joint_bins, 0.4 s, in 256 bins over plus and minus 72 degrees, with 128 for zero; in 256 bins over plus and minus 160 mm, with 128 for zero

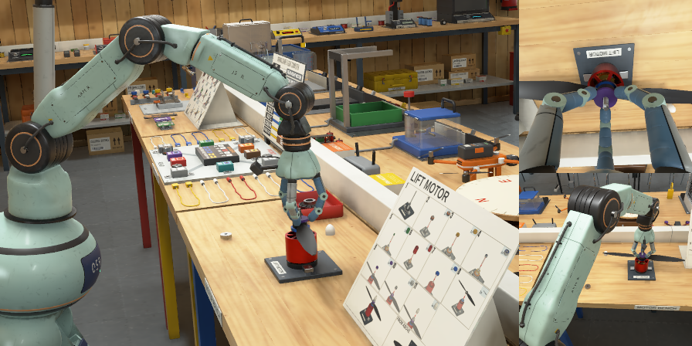R joints 14 40 73 2 60 -86, 578 -146 121, 0 0 -100, 33 95 0, 31, tips 0 -24 146, 21 12 147, -20 11 147. Torso joints 292. Base. Camera 602 -1868 662, -6 97 -25, 100 5 -6

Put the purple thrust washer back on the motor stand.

128 125 126 128 134 128 79 128 123 128 134 131 128 122 131 128 128 128 128 128
